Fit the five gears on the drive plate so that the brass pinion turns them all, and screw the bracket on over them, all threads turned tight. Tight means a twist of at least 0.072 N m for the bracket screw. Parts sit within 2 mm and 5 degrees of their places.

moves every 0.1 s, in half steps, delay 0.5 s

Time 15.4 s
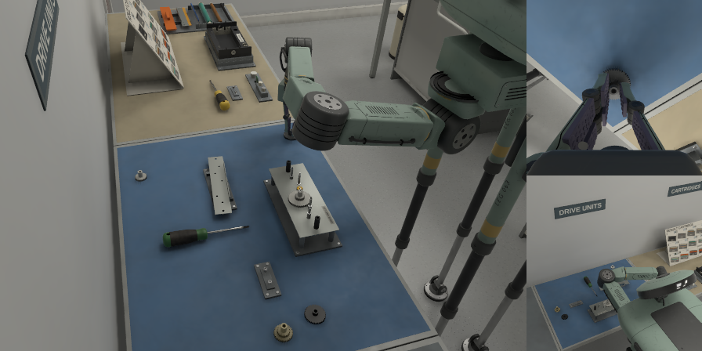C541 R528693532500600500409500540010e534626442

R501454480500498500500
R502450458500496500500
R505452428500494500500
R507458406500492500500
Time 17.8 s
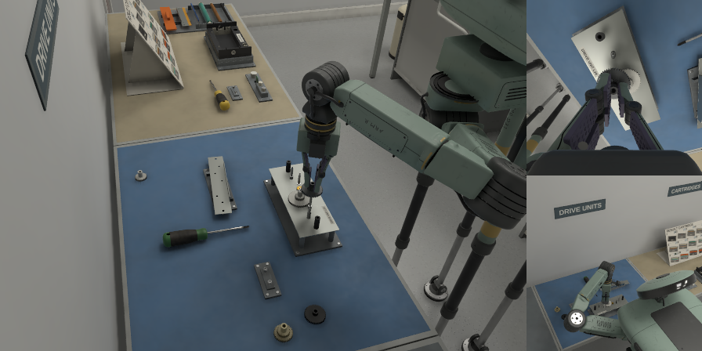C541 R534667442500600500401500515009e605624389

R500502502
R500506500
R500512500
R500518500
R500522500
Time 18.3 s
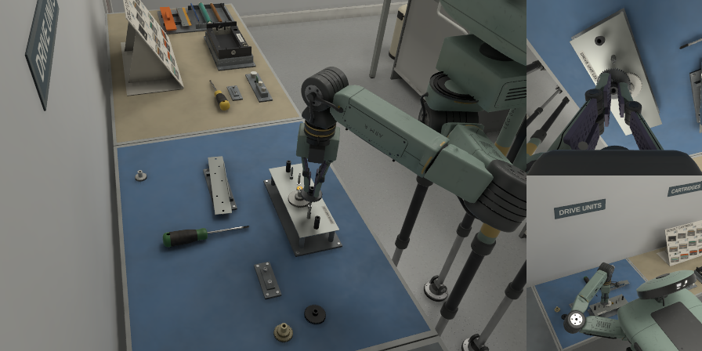C541 R534669442500600500401500515009e605626389

R500528500
R500528500
R500524500
R500518500
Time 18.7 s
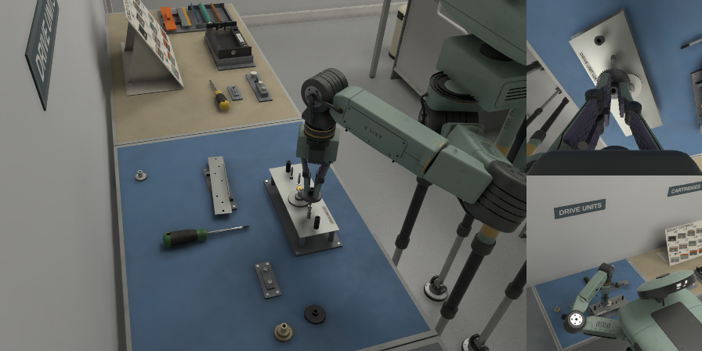C541 R534671442500600500401500515009e605626389

hold
hold
hold
R500502500500500500519
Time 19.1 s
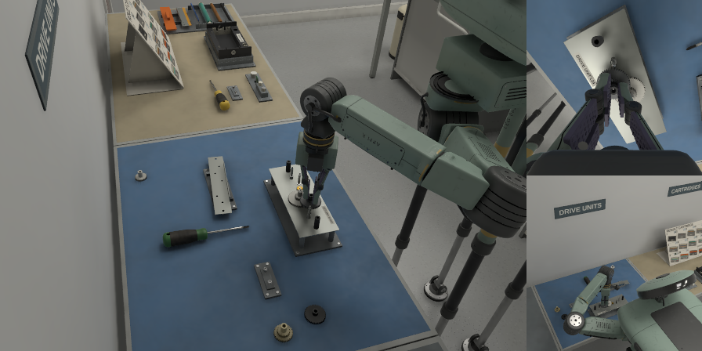C541 R534676442500600500401500515009e605629388

hold
hold
hold
hold
hold
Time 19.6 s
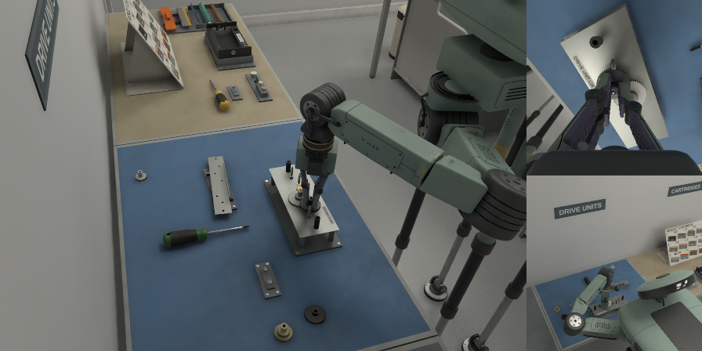C541 R534678442500600500401500515009e606630388

R500490500
R500474500
R500464490
R501464474500498500500
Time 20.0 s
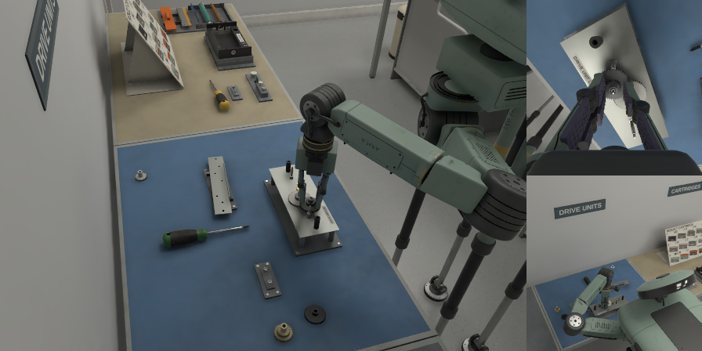C541 R534678442500600500401500515027e605630388

R501474446e532492500
R498488416500496500500e552480503
R499502396500496498500e560486501
R499508390500496500500e550506498
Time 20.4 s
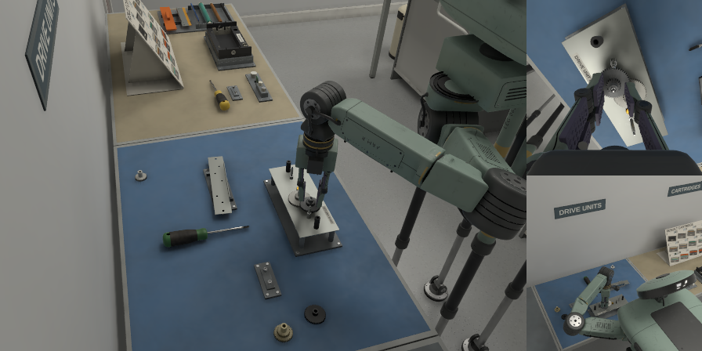C541 R534676442500600500401500515028e606629388

R499516390500496500500e538520496
R499524392500496500500
R499534394498496500500
R501540396498496500500
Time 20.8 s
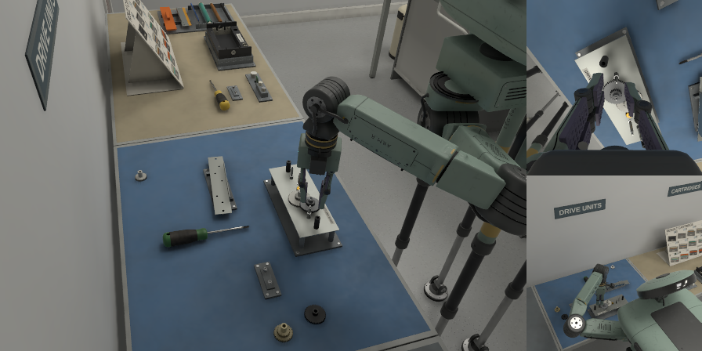C541 R534671432500600500401500514028e612626388

R499540400498496500500
R499540400498496500500
R500536414498496500500
R499528434
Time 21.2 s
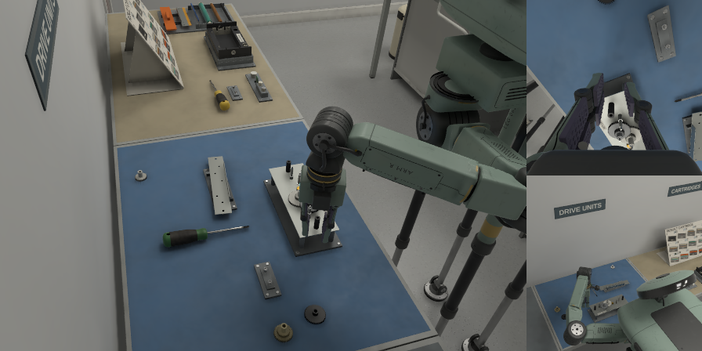C541 R534673409500600501401500511028e620629388

R498516460
R499506484
R500502496
hold
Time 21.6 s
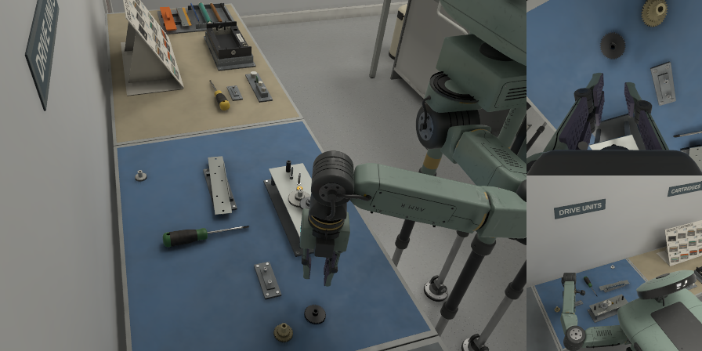C541 R534682388500600501400500508028e623634387

hold
R498522502
R496542504
R496550504
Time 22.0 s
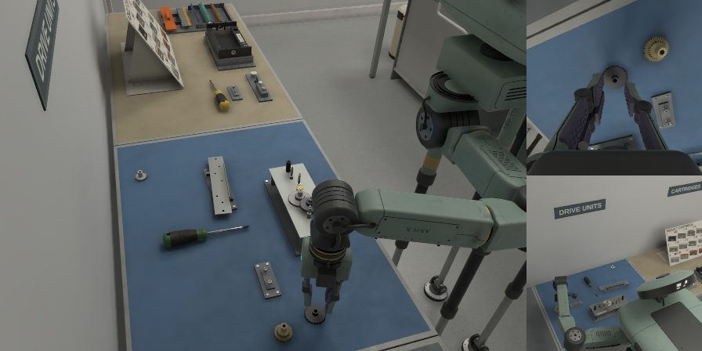C541 R534686378501600501400500507028e623637386

R498538502
R500522502
hold
hold
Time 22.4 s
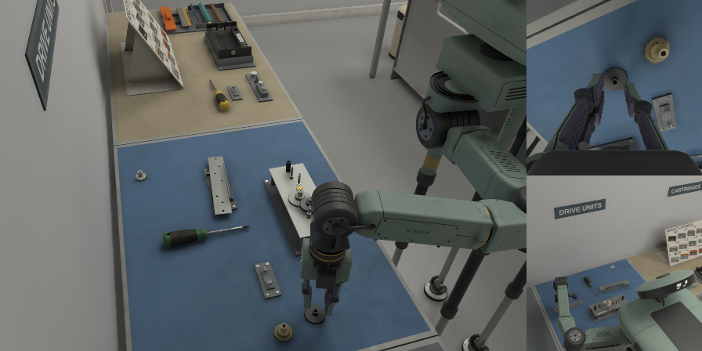C541 R534688378500600500400500507028e623637386

hold
R500500498500500500480
hold
R500500500
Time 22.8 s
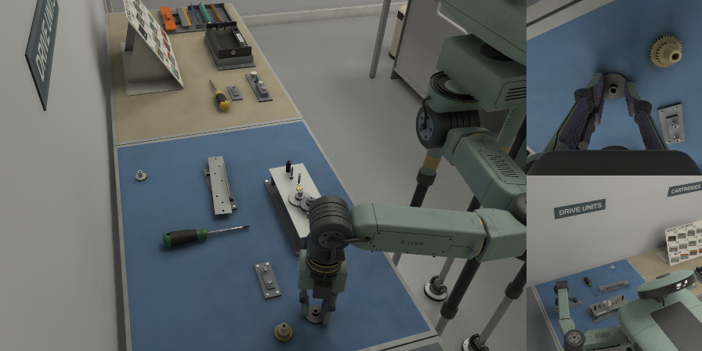C541 R534695379500600500400500507028e623641386

hold
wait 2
R500490500
R500472500
R500456510
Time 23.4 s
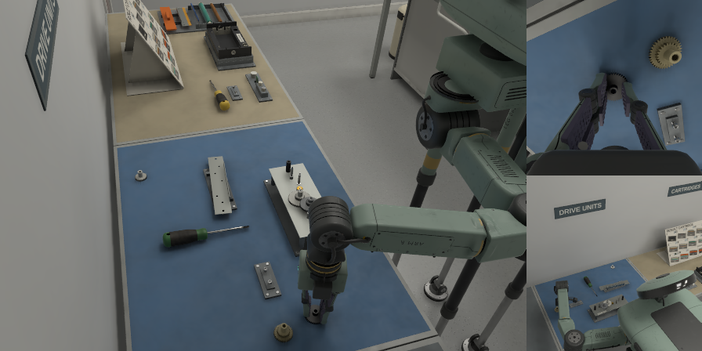C541 R534695378500600500400500507016e623641386

R501446530500498500500
R499444556500496500500
R500442584500496500500
R499446600500496500500
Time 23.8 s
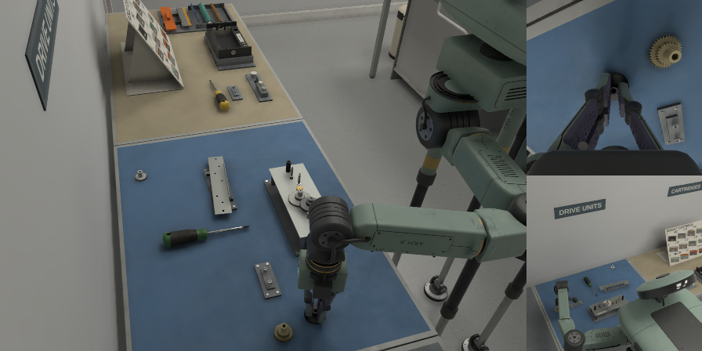C541 R534695379500600500400500507009e623641386

R499448606500494500500
R499454606502494500500
R499460612502496500500
R498468614502496500500
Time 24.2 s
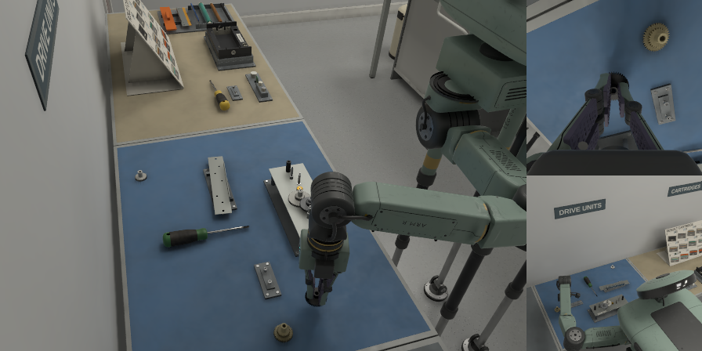C541 R533684384500600500400500505009e623635387

R498476616502494500500
R499488600
R498502572502498498500
R498514542502498498500
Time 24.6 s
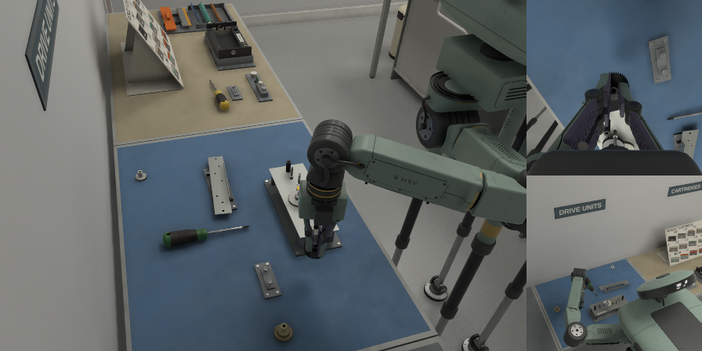C541 R533673406500600499400500502009e621628388

R499518520
R500514504
R500508500
hold
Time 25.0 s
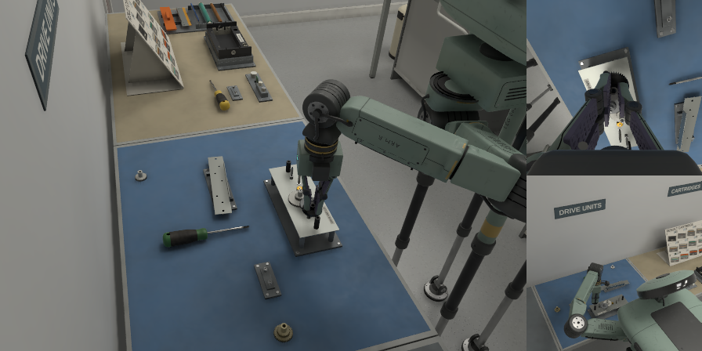C541 R533668429500600499400499499009e614621390

hold
hold
hold
R500506500
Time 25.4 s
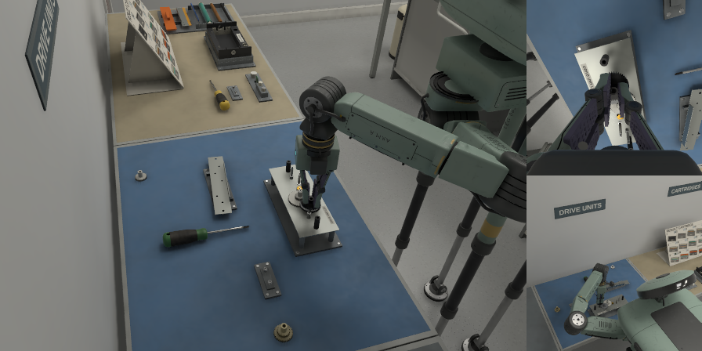C541 R533671434500600500400500498009e611621390

R498514500
R500524500
R500528500
R500526500
R500518500
R500510500
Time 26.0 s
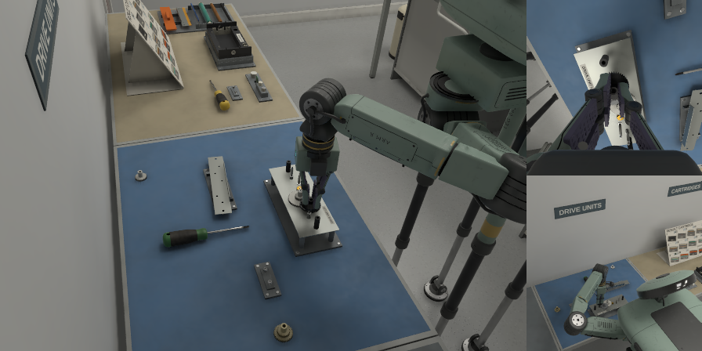C541 R533672434500600500400500498009e611622390

R500504500
hold
hold
R500502500500500500519
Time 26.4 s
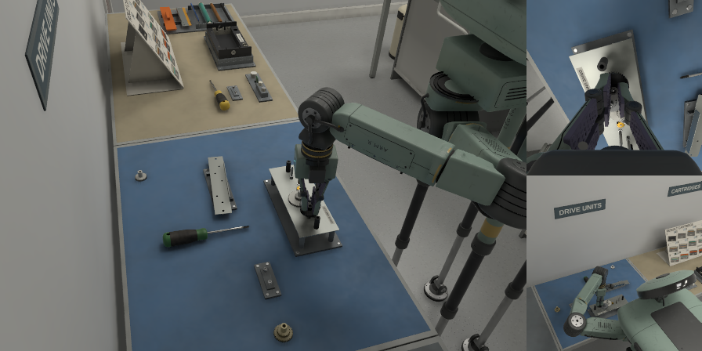C541 R533677434500600500400500498009e610624389

hold
hold
hold
hold
hold
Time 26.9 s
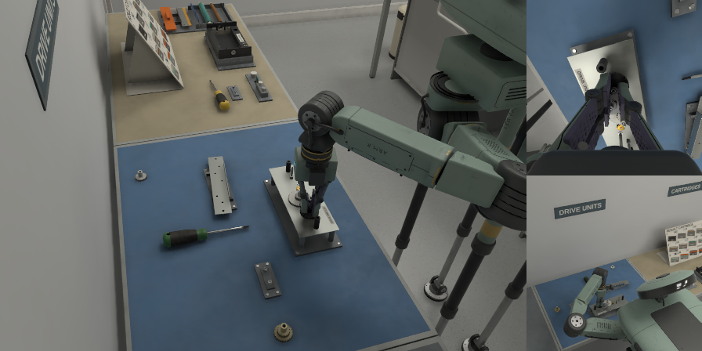C541 R533678434500600500400500498009e611625389

R500492500
R500476500
R496462490
R493462472
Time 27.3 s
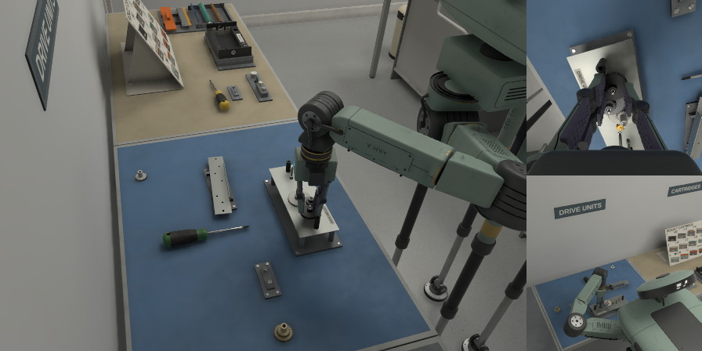C541 R533678434500600500400500498027e611625389

R487474443500498500500
R480490413500496500500
R475500395500494500500
R473504389
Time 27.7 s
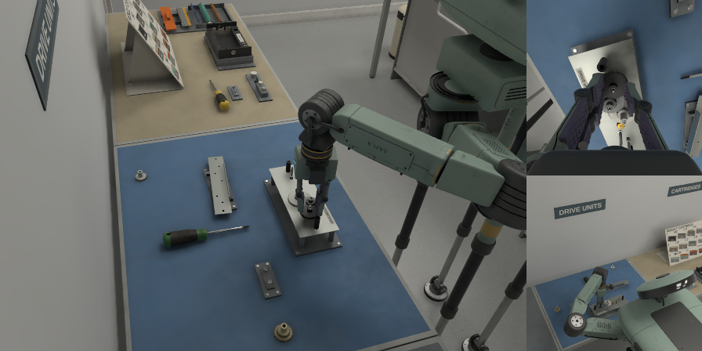C541 R533676434500600500400500498028e611624389

R473508389500496500500
R475516391498496500500
R473524391498496502500
R473530395498496502500
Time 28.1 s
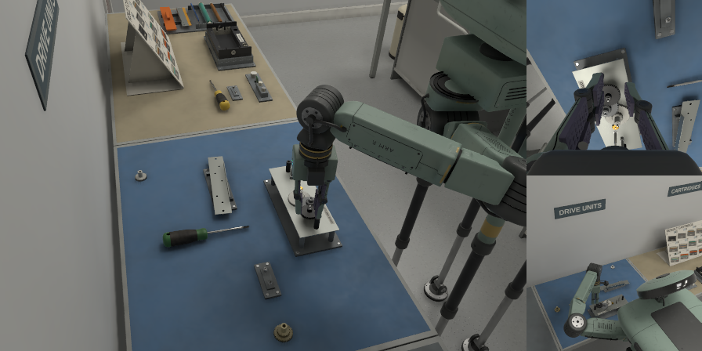C541 R530670423500600500400500496028e613624389

R475534395498496500500
R475534397498496500500
R478530409498496502500
R483524433
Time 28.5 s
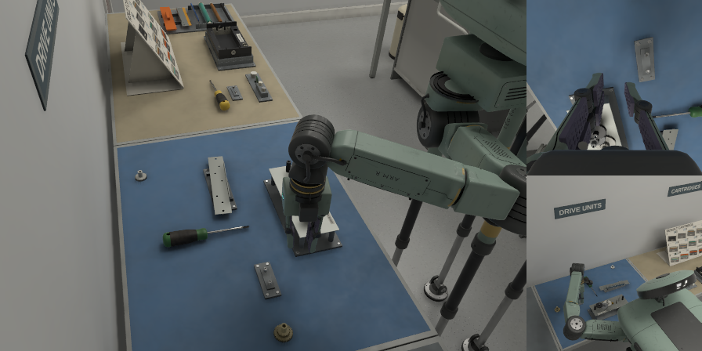C541 R525672400501600501400501493028e613627388

R488514459
R493506482
R498502496
hold
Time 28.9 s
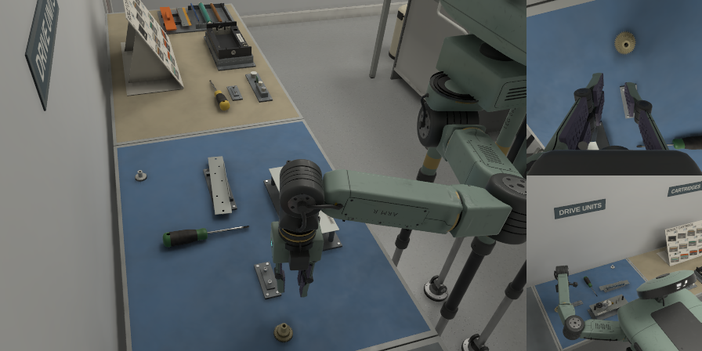C541 R520679378501600501400501490028e608632387

hold
hold
R498522498
R496542496
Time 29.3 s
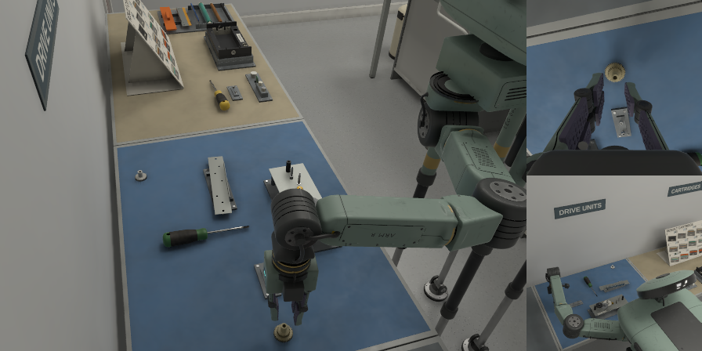C541 R518682369500600501401500489028e605634387

R498550498
R498538498
R500522500
R500508500
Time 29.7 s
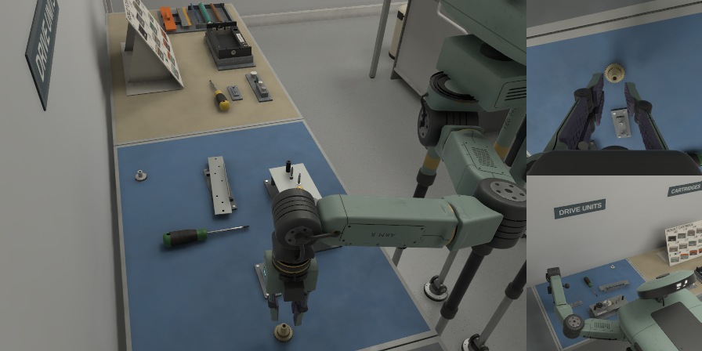C541 R518682369500600500401500489028e605634387

hold
hold
hold
hold
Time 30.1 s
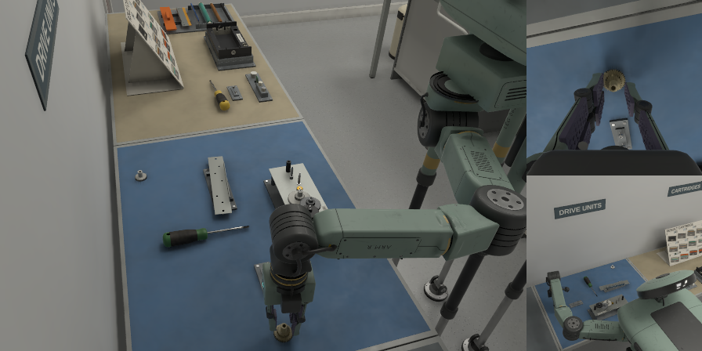C541 R517691368500600500401500489028e605638386

R500500500500498500480
hold
hold
hold
hold
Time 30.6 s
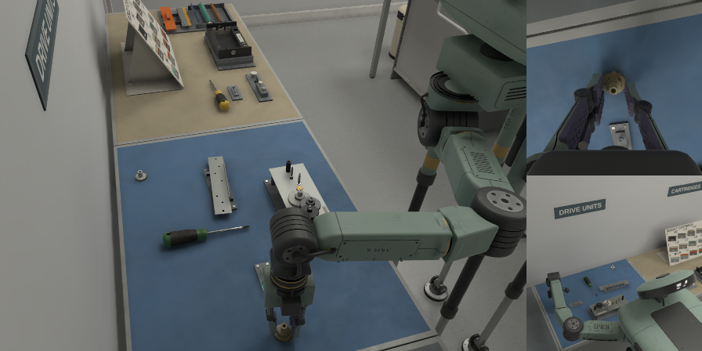C541 R517692368500600500401500489028e606638386

hold
R500490500
R500472500
R501456512
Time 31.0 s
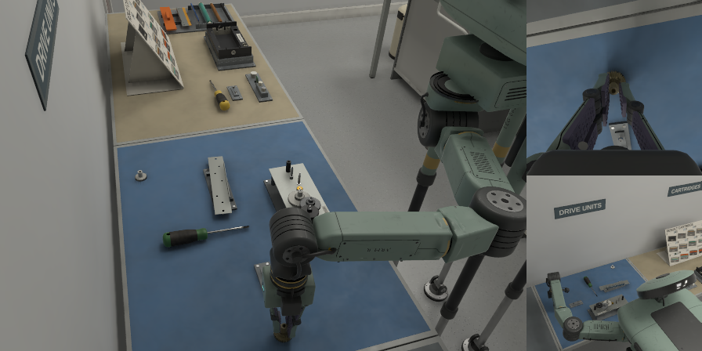C541 R517692368500600500401500488010e606638386

R504452534
R507454564500498500500
R512458593500494500500
R515462607500494498500
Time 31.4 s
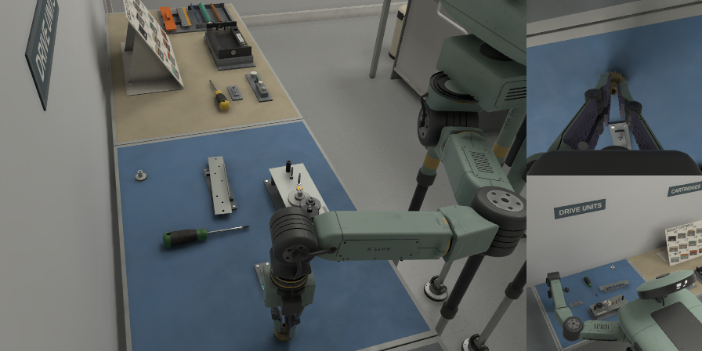C541 R517690368500600500401500488010e606638386

R514462615500494498500
R512464615502494500500
R513466613502494500500
R514468615502494500500
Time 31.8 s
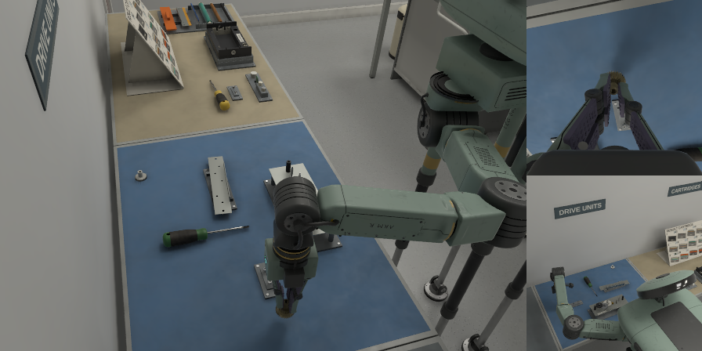C541 R518681377499600500401499487010e607633387

R514468619502494498500
R514474617502494498500
R512480619502494500500
R512486619502494500500
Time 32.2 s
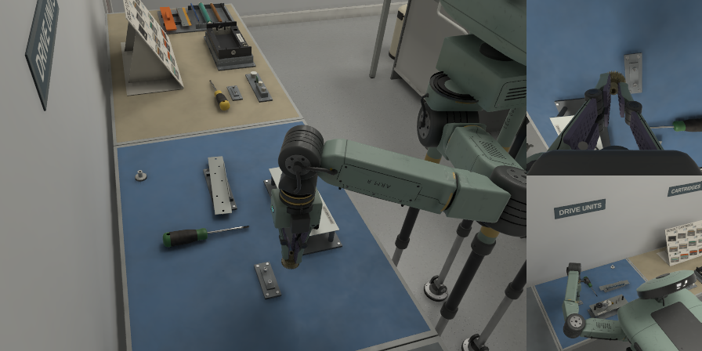C541 R521673401499600499401499483010e610627388

R514486619502494500500
R514488619502494498500
R512490619502494500500e443480519
R511498603502494500500e437500515
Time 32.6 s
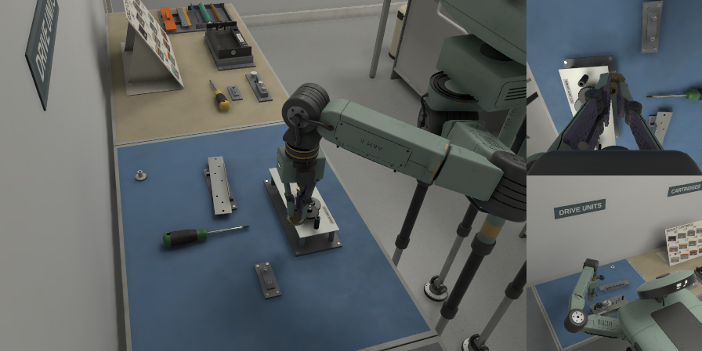C541 R524667425500600499402500479010e607621390

R508508574e451508510
R504516544
R501520520502498500500
R500516504
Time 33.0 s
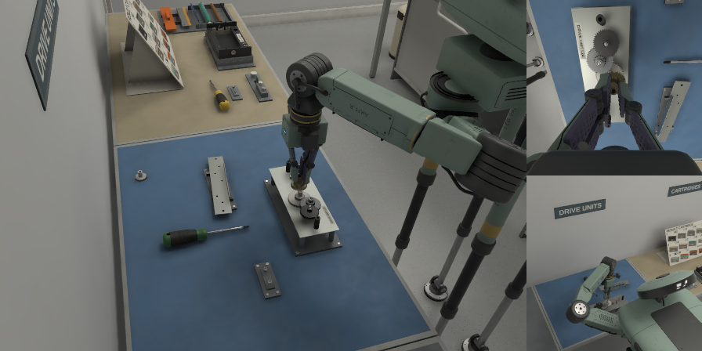C541 R528664452500600499403500474010e596613395

hold
hold
hold
R500506502
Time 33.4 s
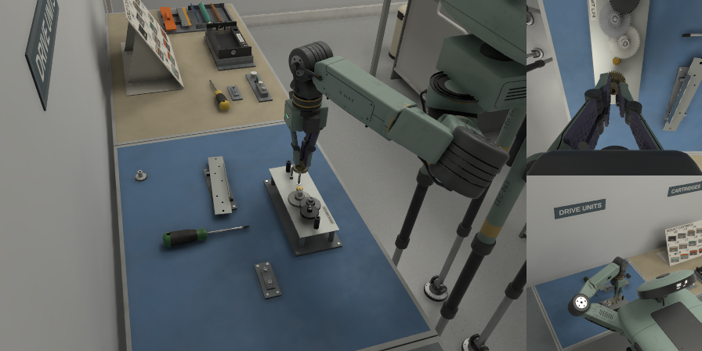C541 R529666463500600499404500472010e589614396

R500514502
R500522500
R500528500
R500532500
R500534500
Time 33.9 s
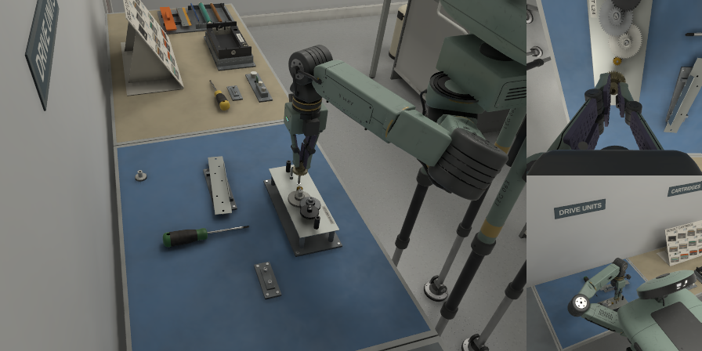C541 R529668463500600500404500472010e589615396

R500528500
R500520500
R500510500
R500504500
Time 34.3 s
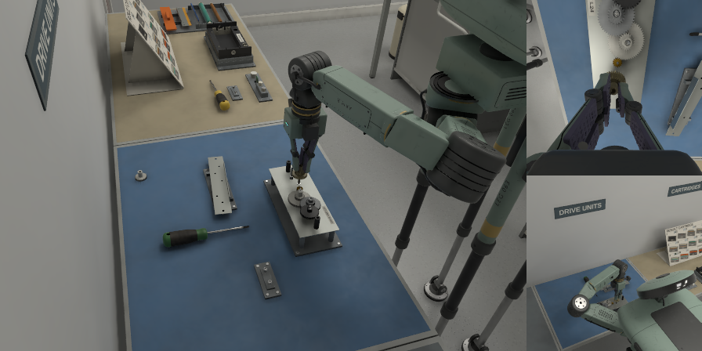C541 R529672463500600500404500472010e589616396

hold
hold
R500500500500500500519
hold
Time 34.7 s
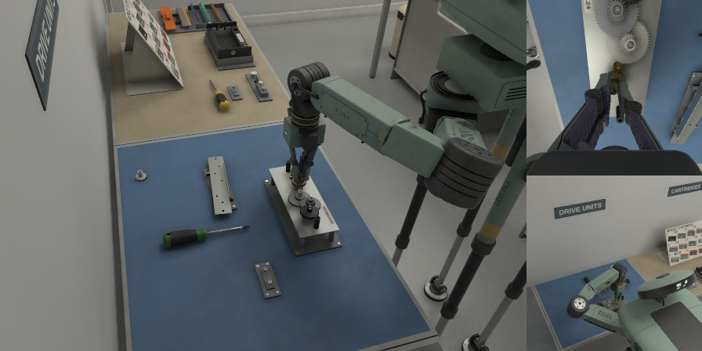C541 R529678463500600500404500472010e588619395

hold
hold
hold
hold
R500492500
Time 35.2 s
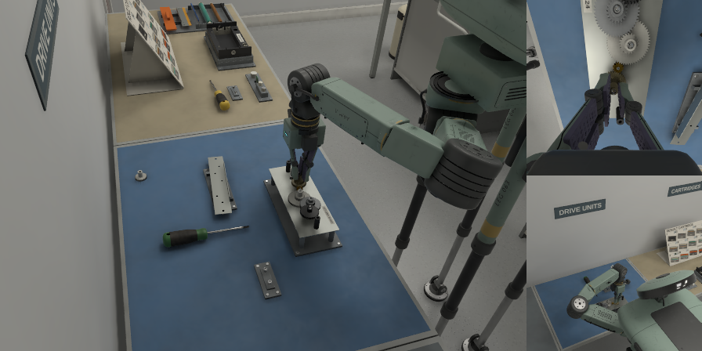C541 R529678463500600500404500472012e588619395

R500478500
R500462500
R500452500
R500448500
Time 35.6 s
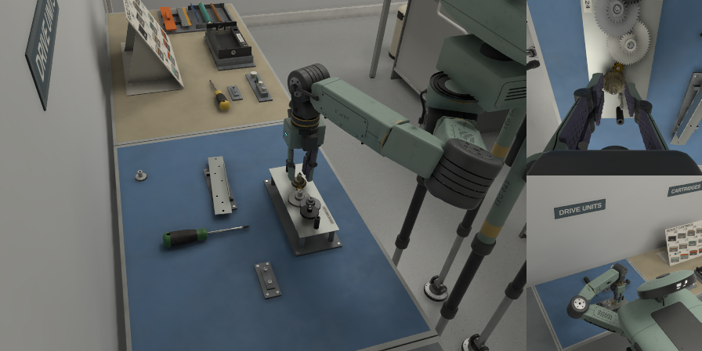C541 R529678463500600500404500472029e588619395

R500450500
R500464500
R500484500
hold
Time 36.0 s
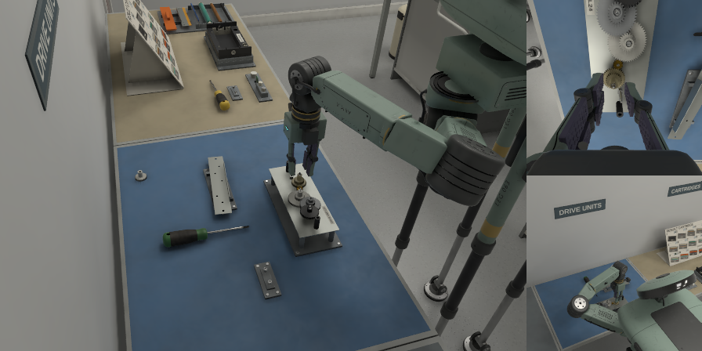C541 R529673463500600500404500472028e589617395

hold
hold
B501497500
B502492500
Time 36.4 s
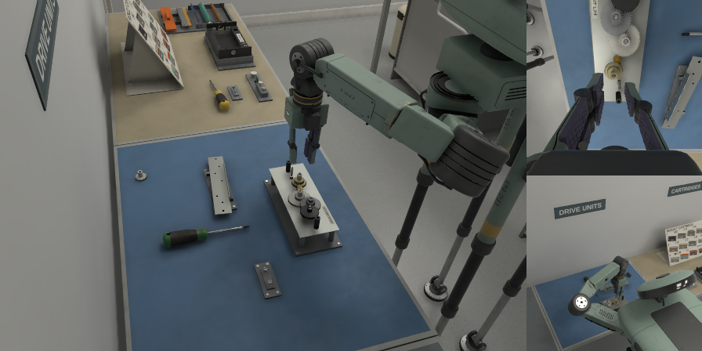C541 R529664463500600500404500472029e589614397

B504485500
B506479500
B508474500
B509470500
B510466500
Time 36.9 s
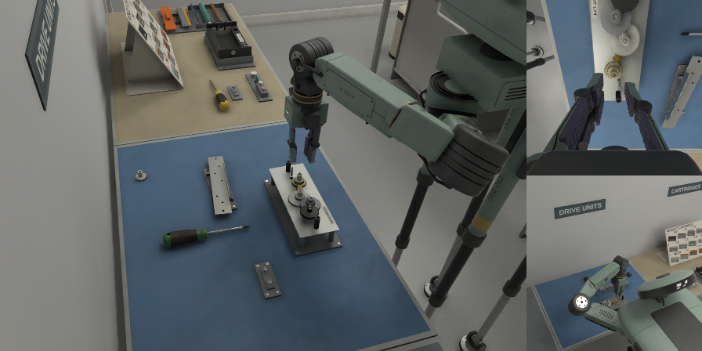C541 R529664463500600500404500472029e589613397

B512462500
B513459501
B513457501
B513456500
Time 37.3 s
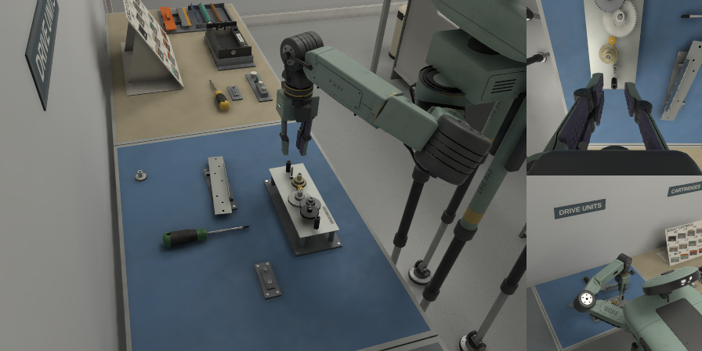C541 R523664473500600500404500472029e583613406

B513456500
B513457500
B513458500
B512460500
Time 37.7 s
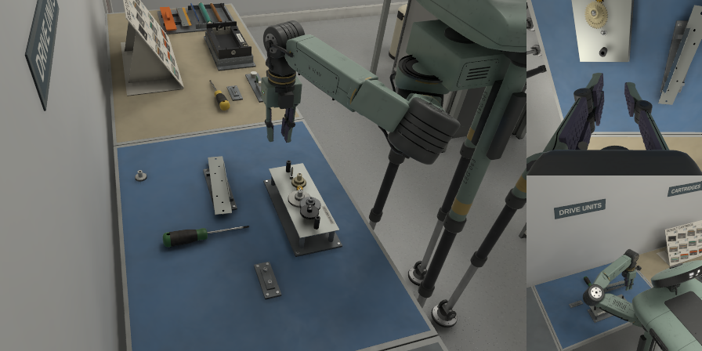C541 R514664485500600500404500472029e576613417

B511463500
B510466501
B509471500
B508476500
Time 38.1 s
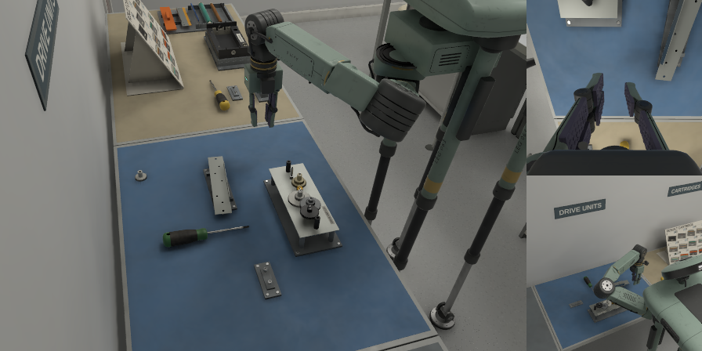C541 R504664501500600500404500472029e566613433

R500500500 B506482500
B503488500
B501494500
hold
